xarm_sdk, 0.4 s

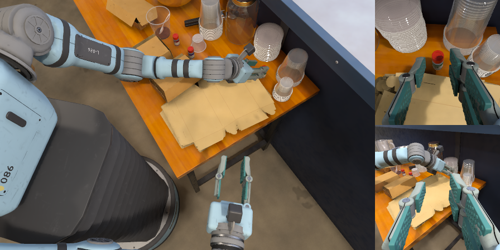R 484 101 262, -9 98 -20, 99 7 -8, 36. L 499 495 84, 51 57 -64, 75 -66 1, 36. Camera 476 -54 860, -18 35 -92, 96 24 -10
right.set_servo_cartesian([483.6, 101.0, 261.6, -157.5, -77.4, 72.1])
right.set_gripper_position(252)
left.set_servo_cartesian([499.4, 494.9, 84.1, 179.3, -49.9, 48.9])
left.set_gripper_position(252)

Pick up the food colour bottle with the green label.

right.set_servo_cartesian([483.7, 101.1, 261.0, -157.3, -77.4, 72.0])
left.set_servo_cartesian([520.4, 516.9, 56.9, 179.1, -50.0, 49.0])
